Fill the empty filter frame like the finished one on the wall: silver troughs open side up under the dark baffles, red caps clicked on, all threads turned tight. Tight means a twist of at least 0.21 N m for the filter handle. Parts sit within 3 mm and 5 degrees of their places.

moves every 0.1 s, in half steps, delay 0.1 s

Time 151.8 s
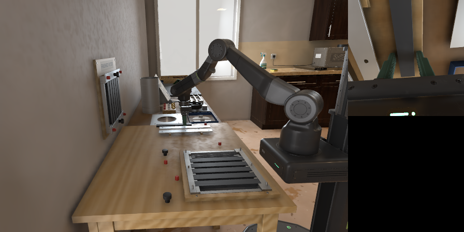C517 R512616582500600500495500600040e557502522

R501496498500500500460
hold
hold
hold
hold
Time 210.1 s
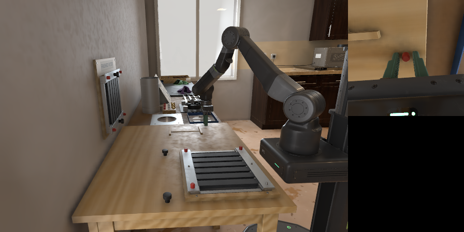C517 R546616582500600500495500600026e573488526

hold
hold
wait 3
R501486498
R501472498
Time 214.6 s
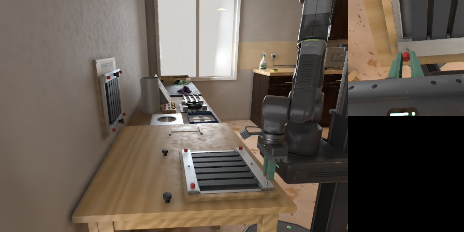C517 R577603410500600500495500600014e605458425

hold
hold
R500512503
R500522503
R500526500
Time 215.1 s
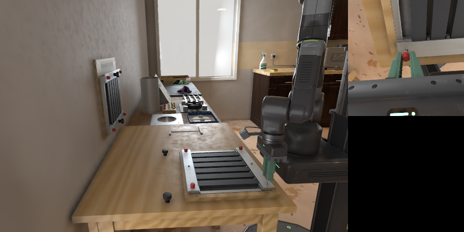C517 R576604411500600500495500600014e604458424

R502524501
R500522503
R500518503
R502514504
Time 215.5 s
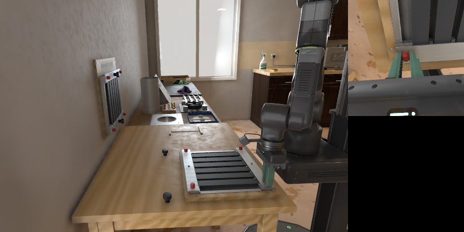C517 R576609411500600500495500600014e600462418

hold
hold
R502504504
R502496504
hold
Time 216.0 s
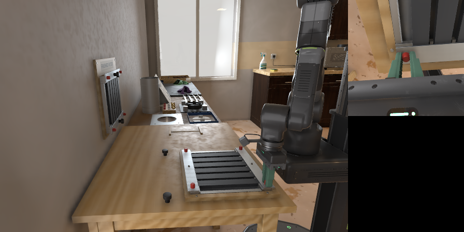C517 R576610411500600499495501600014e600462418

R500494503
hold
hold
R500498503500500500512
R500500503
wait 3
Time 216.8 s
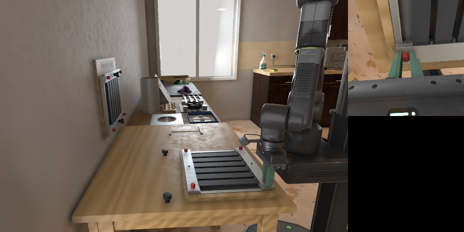C517 R576610411500600500495500600014e600462418

hold
hold
hold
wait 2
R502488501
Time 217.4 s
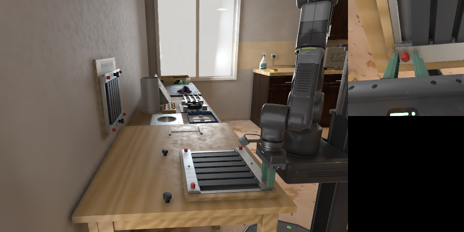C517 R576610411500600500495500600026e600462418

R499474502500498500500
R492468501500494500500
R482468500500488500500
R461480496500472500500
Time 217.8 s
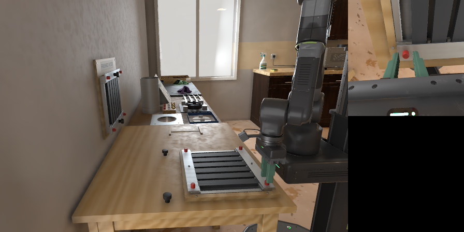C517 R575604411500600500492500600026e603459423

R441494493500456500514
R419500488500442500500
R405500486500432500500
R399500487500426500500
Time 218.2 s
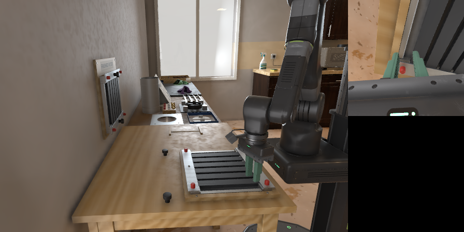C517 R560603408501600500456500590026e597460425

R397500487502424501500
R397498487500424503500
R397498487499424502500
R397500487500424500500
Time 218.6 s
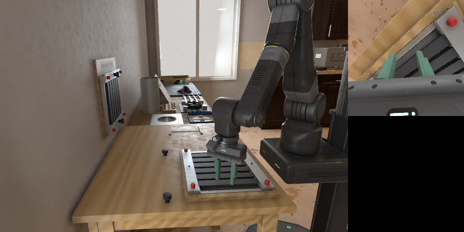C517 R537603405500600500414500551040e585465424

R398500485500424500500
R398498485499424502500
R399498487499426502500
R404500488500428503500
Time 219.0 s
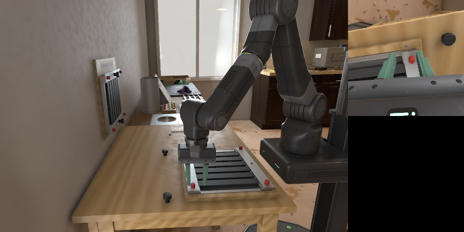C517 R514603402501600500400501496040e572473422

R411500488500434503500
R430500491499446502500
R450504495499460502500
R471512497499478502500
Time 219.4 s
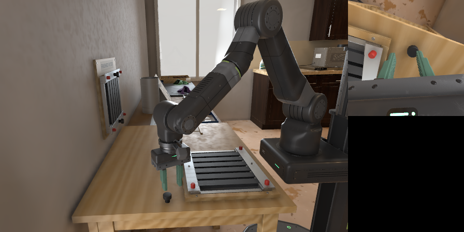C517 R496603399500600500412501452040e562481421

R488518498500492500500
R499512502500498500500
R502504501
hold
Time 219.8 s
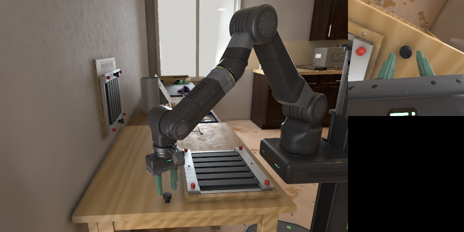C517 R493606399501600500416501446040e559485419

R502498501
hold
hold
hold
R503496503
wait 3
R502512501
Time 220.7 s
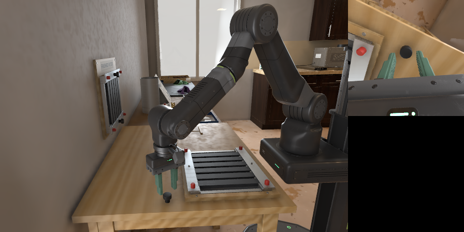C517 R493606399500600500416500446040e559485420

R500526503
R500532503
R503528503
R503516503
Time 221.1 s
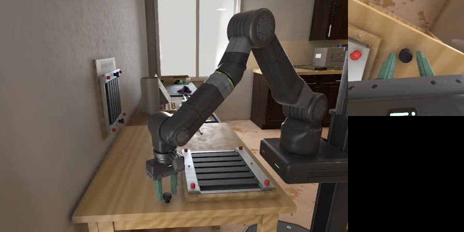C517 R493612399500600500416501446040e557488419

hold
hold
R502498501500500500460
hold
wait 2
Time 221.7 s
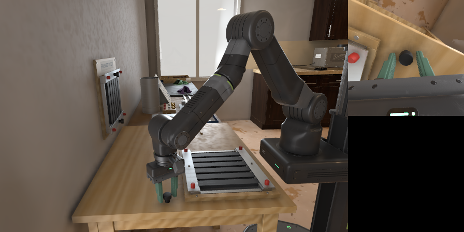C517 R493613399500600500416501446040e556489418

hold
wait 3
R502484501
R503470503
R505450507500496500500
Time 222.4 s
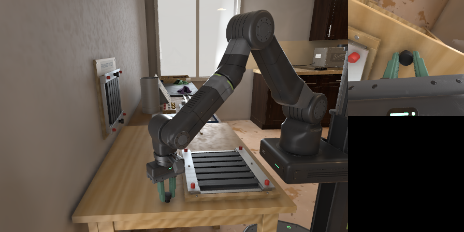C517 R493612399501600500416501446026e556488418

R507438514500490500500
R516446534500478500500
R528468557500462500500
R537486580500444500500
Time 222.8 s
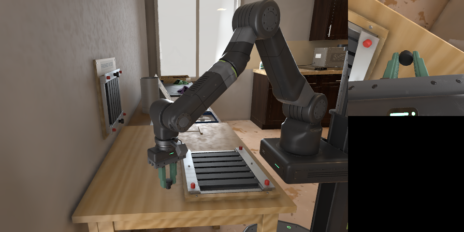C517 R495601402500600500421500438026e561481423

R545496600500432500500
R551498607500426500500
R551498607500426500500
R544500594500434500500
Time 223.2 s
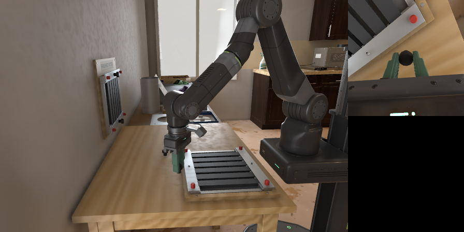C517 R504600423500600500459500409026e566472433

R537500578500444500500
R526498553503462500500
R517498532503478500500
R508500515500488500500
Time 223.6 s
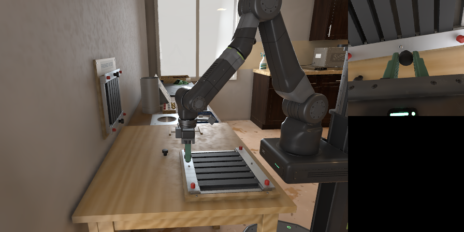C517 R512600440500600500500500400026e569468442

hold
hold
hold
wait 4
R501508498
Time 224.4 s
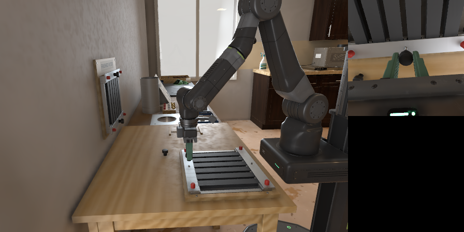C517 R513600442500600500505500400026e569468443

R501516498
R502522501
R502522501
R502518501
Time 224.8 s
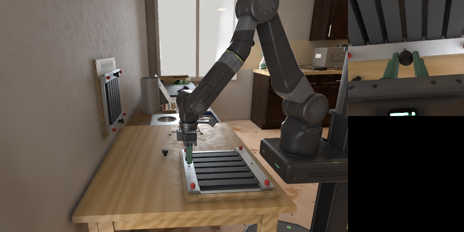C517 R513604441500600500505500400026e567469442

R503514500
hold
hold
R503504500500524500500
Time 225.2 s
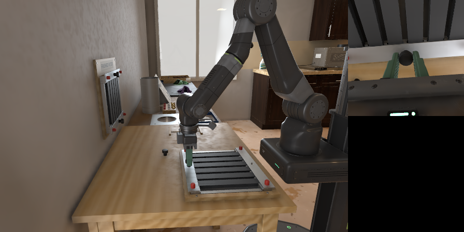C517 R513606441500600500505500400026e565471441

R503504500500550500500
R503504500500576500500
R503504500500598500500
R503502500500608500500
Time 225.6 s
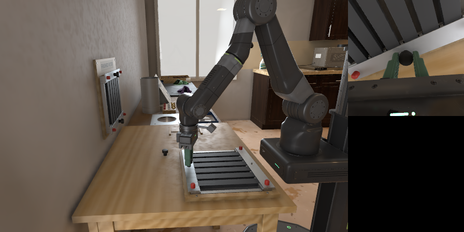C517 R513606441500600501462500408026e565471441

R503502500500610500500
R503502500500608500500
R503502500499608502500
R503502500499610502500
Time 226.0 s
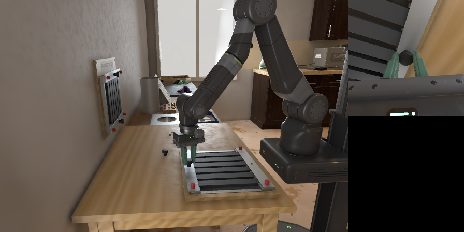C517 R513606441500600501406500465026e565471441

R503502500499610502500
R503502500499610502500
R503502500499610502500
R503502500500610500500
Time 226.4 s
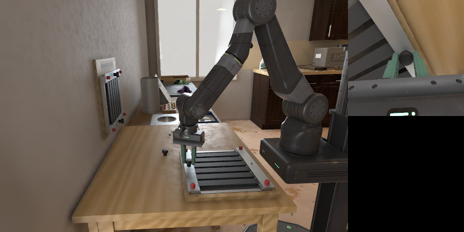C517 R513606441500600500411500546026e565471441

R503502500500608500500
R503502500500608500500
R503502500500610500500
R503502500500610500500
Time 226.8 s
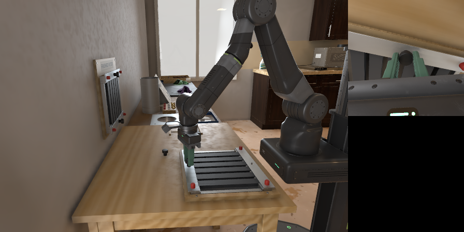C517 R513606441500600500473500596026e565471441

R503502500500610500500
R503502500502610501500
R503502500502608501500
R503502500500608500500
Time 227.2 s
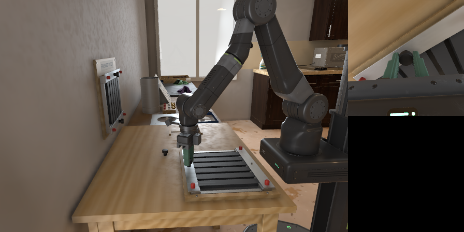C517 R513606441500600500553500585026e565471441

R503502500500610500500
R503502500500610500500
R503502500500610500500
R503502500500610500500
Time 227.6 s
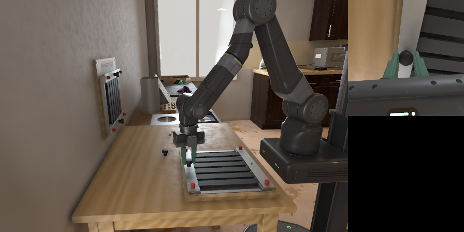C517 R513606442500600501598500518026e565471441

R503502500499608502500
R503502500499608502500
R501502498500606500500
R501502498500588500500
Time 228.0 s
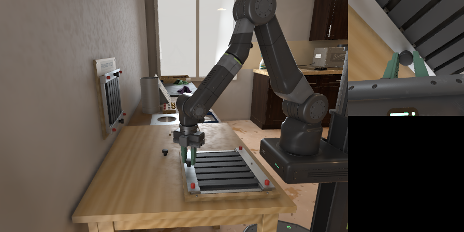C517 R513606441500600500580500440026e565471441

R501502498499562502500
R501502498499534502500
hold
R501502498500502500500
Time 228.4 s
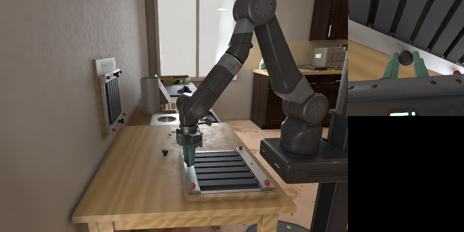C517 R513606441500600500551500414026e565471441

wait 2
R501502498500500500510
R501502498500496500509
R501502498500478500500
R501502498500452500500
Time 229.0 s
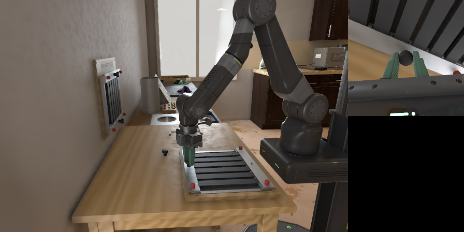C517 R513606441500600500554500416028e565471441

R500500500500424500500
R502498501500402500500
R502498501500392500500
R502498501500392500500
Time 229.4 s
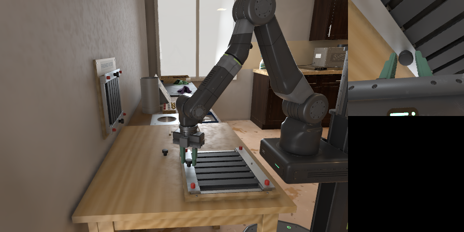C517 R513607441500600501593500464035e565471441

R502498501500392500500
R503498500500390500500
R503500500500390500500
R502500501500392500500
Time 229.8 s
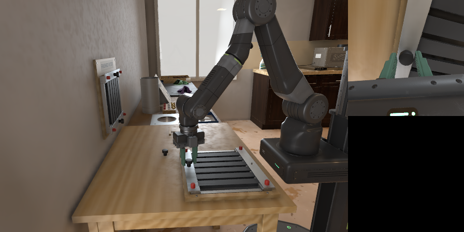C517 R513606441500600501589500545035e565471441

R502500501498392499500
R502498501500392500500
R502498501500390500500
R502498501500390500500
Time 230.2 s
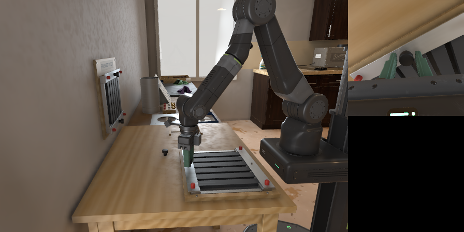C517 R513606441500600500527500596035e565471441

R500500500500392500500
R503500500500392500500
R503498500500392500500
R502498501500390500500
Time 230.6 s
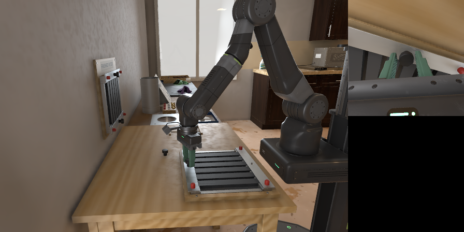C517 R513607441500600500447500585035e565471441

R502498501500390500500
R502498501500392500500
R500498500502392501500
R502500501502392501500
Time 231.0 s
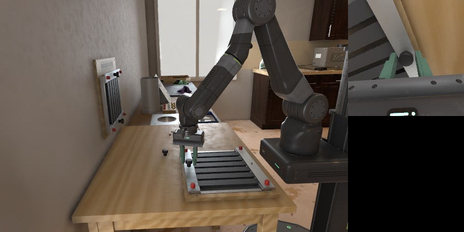C517 R513606441500600500402500517035e565471441

R503500500500390500500
R502498501500390500500
R502498501500392500500
R502498501500392500500
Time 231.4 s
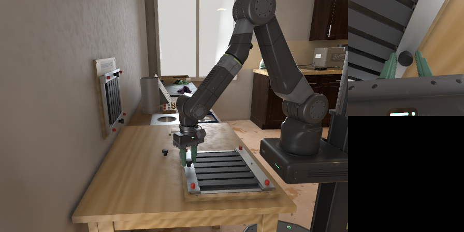C517 R513606441500600500421500438035e565471441

R502500501500392500500
R502500501500394500465
R502498501500414500500
R501498498500440500500
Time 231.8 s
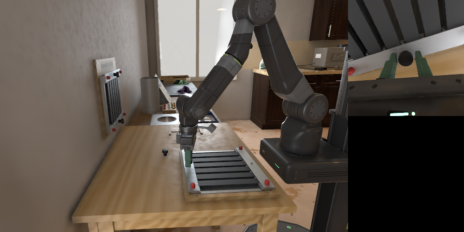C517 R513607441500600500489500401035e565471441

R501498498500468500500
R502500501500492500500
R502498501500522500500
R502498501500548500500
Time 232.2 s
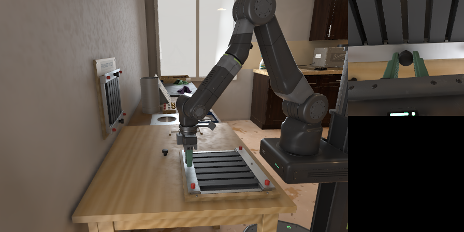C517 R513606441500600500507500400026e565471441

R502498501499576502500
R502498501499598502500
R502498501500608500500
R503498500500610500500
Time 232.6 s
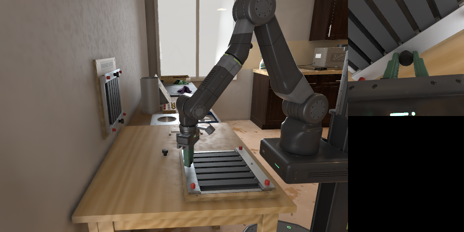C517 R513606441500600500447500415026e565471441

R501498498500610500500
R500498500500608500500
R500498500499608502500
R500498500500610500500
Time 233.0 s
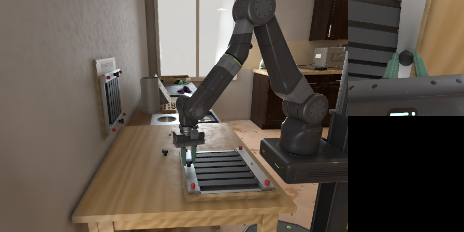C517 R513607441500600500402500482026e565471441

R500498500500610500500
R500498500500608503500
R500498500502608501500
R500498500500610500500
